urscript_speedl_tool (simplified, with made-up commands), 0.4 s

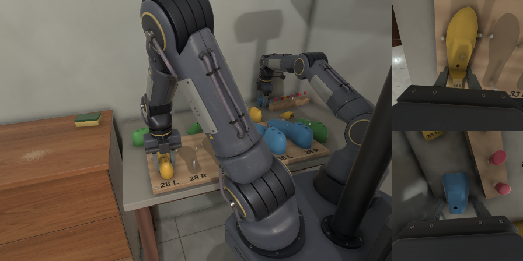R 348 479 1162, -1 99 10, 9 11 -99, 70. L -118 464 596, 0 100 0, 96 0 29, 41. Base. Camera 499, -2 49 87, 100 3 0

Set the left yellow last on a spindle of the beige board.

right: speedl(in_tool([0.001, 0.000, 0.000, 0.00, 0.00, 0.00]), a=5)
right: rq_move(186)
left: speedl(in_tool([0.002, -0.001, 0.006, 0.00, -0.01, 0.00]), a=5)
left: rq_move(127)
set_base([0.000, 0.000, 0.000])
